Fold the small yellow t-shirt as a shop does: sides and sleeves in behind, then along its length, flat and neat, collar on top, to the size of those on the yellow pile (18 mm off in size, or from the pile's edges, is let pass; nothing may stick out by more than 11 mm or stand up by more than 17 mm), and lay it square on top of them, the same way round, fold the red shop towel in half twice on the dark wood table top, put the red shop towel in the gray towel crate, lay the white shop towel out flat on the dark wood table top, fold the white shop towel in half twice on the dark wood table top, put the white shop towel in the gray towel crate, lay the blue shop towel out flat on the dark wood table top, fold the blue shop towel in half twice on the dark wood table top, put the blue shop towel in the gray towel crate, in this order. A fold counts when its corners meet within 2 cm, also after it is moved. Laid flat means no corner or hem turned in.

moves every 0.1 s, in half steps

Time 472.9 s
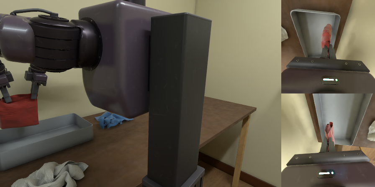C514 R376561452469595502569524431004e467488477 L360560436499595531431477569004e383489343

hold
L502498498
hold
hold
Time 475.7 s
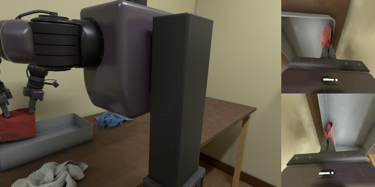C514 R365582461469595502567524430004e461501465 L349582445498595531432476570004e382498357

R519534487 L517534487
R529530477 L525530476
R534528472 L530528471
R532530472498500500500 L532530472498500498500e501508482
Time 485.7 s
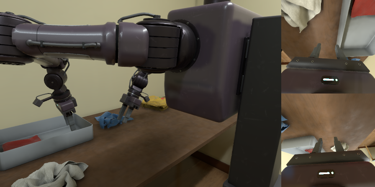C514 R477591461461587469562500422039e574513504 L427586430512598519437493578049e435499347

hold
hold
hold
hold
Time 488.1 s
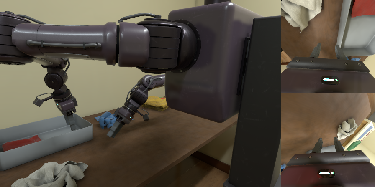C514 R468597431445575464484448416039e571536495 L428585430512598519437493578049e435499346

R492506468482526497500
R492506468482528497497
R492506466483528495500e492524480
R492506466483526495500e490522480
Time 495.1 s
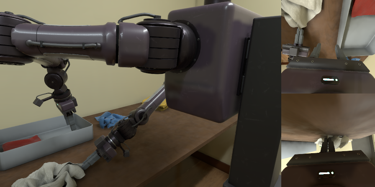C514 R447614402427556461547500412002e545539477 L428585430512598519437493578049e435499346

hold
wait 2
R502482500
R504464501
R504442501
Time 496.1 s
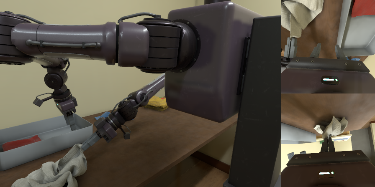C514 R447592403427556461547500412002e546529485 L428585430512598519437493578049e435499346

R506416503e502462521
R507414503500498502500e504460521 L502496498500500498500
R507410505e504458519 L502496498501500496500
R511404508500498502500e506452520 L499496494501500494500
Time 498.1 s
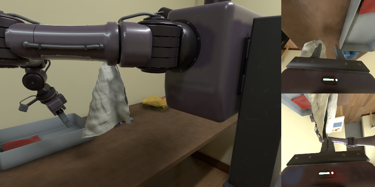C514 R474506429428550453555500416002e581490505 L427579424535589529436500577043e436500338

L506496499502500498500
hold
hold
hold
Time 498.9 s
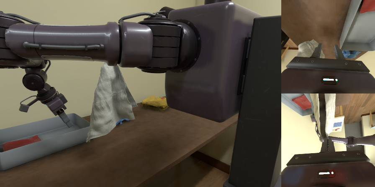C514 R474505430428550452555500417002e583490505 L428579424535589529436500577043e437500338

hold
hold
hold
R528480526498498502500 L512494500503500496500
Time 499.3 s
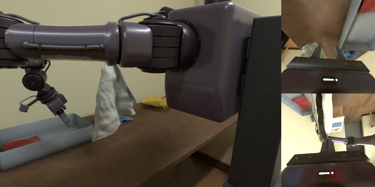C514 R474505430428550452555500417002e583490505 L428579424535589530436500577043e437500338

R549466552497498504500e575502502 L522490500506500491497
R559464562497498504500 L530490502508498489500
R558470560497496504500 L532490502510498490500
R553482555 L528494501510500490500
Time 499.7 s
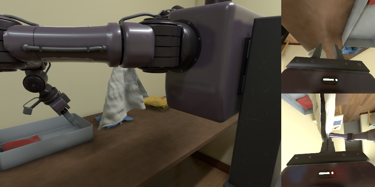C514 R486498444428547450557500418002e600492505 L434577424542584535436500577040e437501334

R545492551500498502500 L526498501508500489500
R543496549 L530498502508500489500
R543500549 L536496503510500490500
R546500548 L542494502510500490500
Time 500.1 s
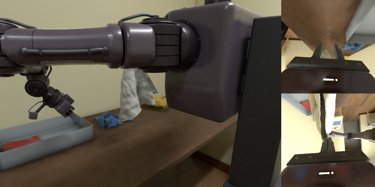C514 R496498455427547449557500418002e615495502 L440577425548578541436500577040e439503330

R544502545 L546494503510500490500
R542506545 L548496503511500488500
R542508545 L550496504509500487500
R540512544 L554496504508500489500
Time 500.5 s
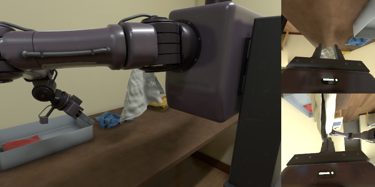C514 R505499465427547450557500418002e626497497 L451577426555570546436500577040e440505326

R539516542 L556496505510500490500
R532516533 L546498503508500491500
R524512523 L535498501505500493500
R512506512 L518498499
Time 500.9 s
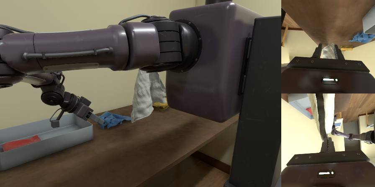C514 R511502472427547449557500418002e633498493 L460576427559564549436500577040e442506322

hold
hold
hold
L502498498
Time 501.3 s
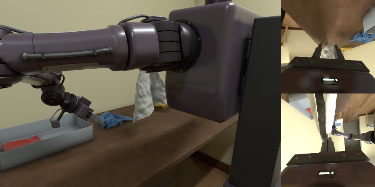C514 R511503472428547449557500418002e634498493 L460576427559564549436500577040e442506322

R503498496
hold
hold
hold
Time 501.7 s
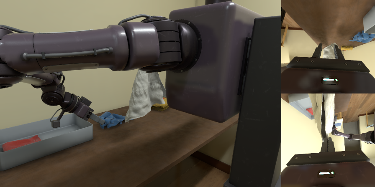C514 R511503472428547449557500418002e634498493 L460576427559564549436500577040e442506322

hold
hold
R501500496 L498500498
R499500496
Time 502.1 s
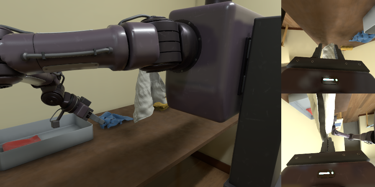C514 R510503472428547449557500418002e634498493 L459576427559564549436500577040e442506322

hold
hold
hold
hold
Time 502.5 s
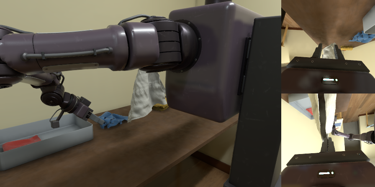C514 R510503472428547449557500418002e633498493 L459576427559564549436500577040e442506322

hold
R502498498
hold
hold
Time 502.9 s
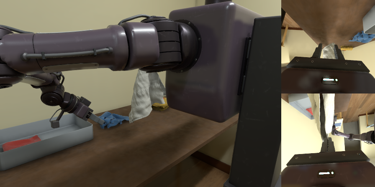C514 R510503472428547449557500418002e633498493 L459576427559564549436500577040e442506322

hold
hold
hold
hold
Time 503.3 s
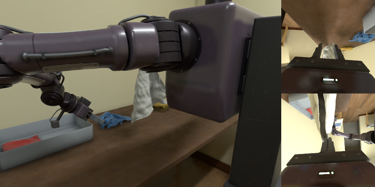C514 R510503472428547449557500418002e633498493 L459576427559564549436500577040e442506322

hold
hold
hold
hold
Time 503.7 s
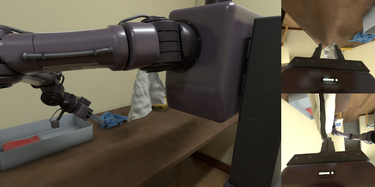C514 R510503472428547449557500418002e633498493 L459576427559564549436500577040e442506322

hold
hold
hold
hold
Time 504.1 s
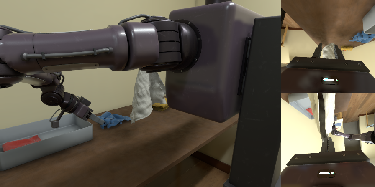C514 R510503472428547449557500418002e633498493 L459576427559564549436500577040e442506322

hold
hold
hold
hold
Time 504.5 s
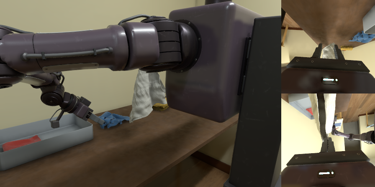C514 R510503472428547449557500418002e633498493 L459576427559564549436500577040e442506322

hold
hold
hold
hold
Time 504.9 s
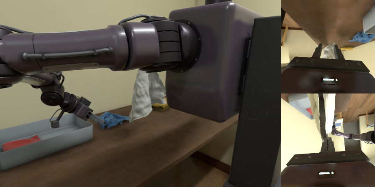C514 R510503472428547449557500418002e633498493 L459576427559564549436500577040e442506322

hold
hold
hold
hold
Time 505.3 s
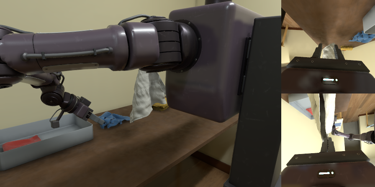C514 R510503472428547449557500418002e633498493 L459576427559564549436500577040e442506322

hold
hold
hold
hold
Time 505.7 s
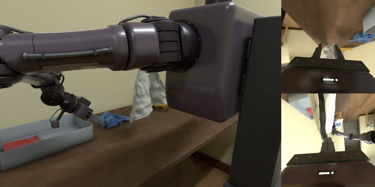C514 R510503472428547449557500418002e633498493 L459576427559564549436500577040e442506322

hold
hold
hold
hold
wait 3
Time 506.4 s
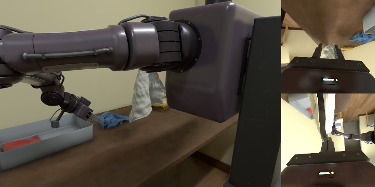C514 R510503472428547449557500418002e633498493 L459576427559564549436500577040e442506322

hold
hold
hold
hold
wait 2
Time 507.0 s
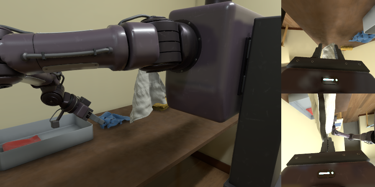C514 R510503472428547449557500418002e633498493 L459576427559564549436500577040e442506322

R502500498503496496500
R500500498507490493500
R500498498512484490500e456482526
R500498498515482487500
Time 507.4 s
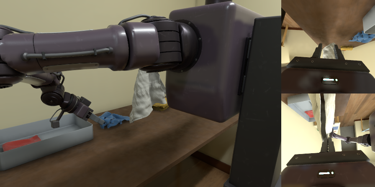C514 R510503472435554447564502423002e628496496 L459576427559564549436500577040e442506322

R498498498517482485500
R501500496517480485500
R503500496515480485500
R503500496515480485500e442456513
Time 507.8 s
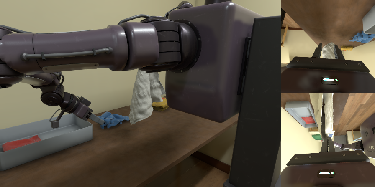C514 R510503472450567446575502434002e615490502 L459576427559564549436500577040e442506322

R502500498517480485500
R502500498517480487500e451442499
R503502496517480487500
R505500497517480487500e458438488
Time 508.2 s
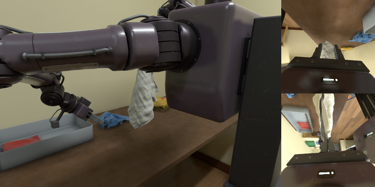C514 R510503472466578448584501446002e605478502 L459576426559564549436500577040e442506322

R505502497516480489500e465434481 L502498498
R504502499518480493500e472436476
R504502499517478495500e474440475
R504500499519476496500
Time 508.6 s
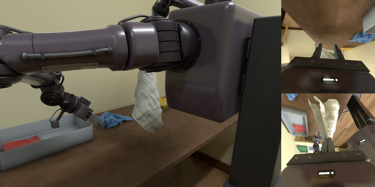C514 R510504472478586455592502461002e599465497 L459576426559564549436500577040e442506322

R504500499519478498500e473450472
R504502499517478497500e480450468
R504502499517476497500e478450465
R504502499519476498500e477452463
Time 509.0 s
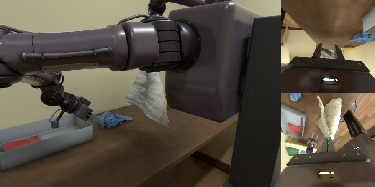C514 R510504472488592464597504478002e595454490 L459576426559564549436500577040e442506322

R502502498519478498500e479454461
R504500499517478497500e480456457
R504500501517476497500e482458456
R504502501517476497500e482460454
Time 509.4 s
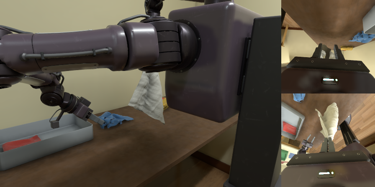C514 R510505472495597475600504496002e592444481 L459576426559564549436500577040e442506322

R504502501519478498500e484462454
R506500503519478498500
R506500503517478497500
R506502503515478497500
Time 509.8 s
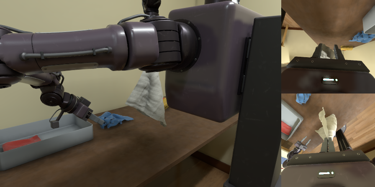C514 R511505472501599488599501513002e589438472 L459576426559564549436500577040e442506322

R504500503511486498500
hold
hold
hold
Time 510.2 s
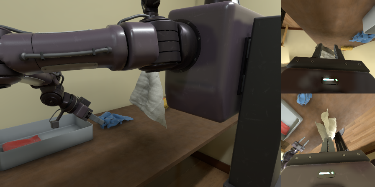C514 R511505473502600491599500517002e588436470 L459576426559564549436500577040e442506322

hold
hold
R504500499
R506500499
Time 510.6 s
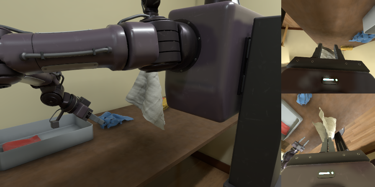C514 R511505472502600491599500517002e588436470 L459576426559564549436500577040e442506322

hold
hold
hold
hold
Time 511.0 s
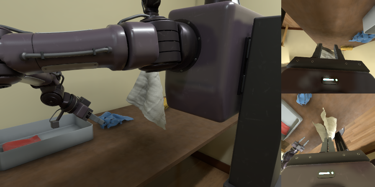C514 R511505473502600491599500517002e588436470 L459576426559564549436500577040e442506322

R502500500504488503500
R502500500509476506500
R504500501511472508500
R506500501509474508500
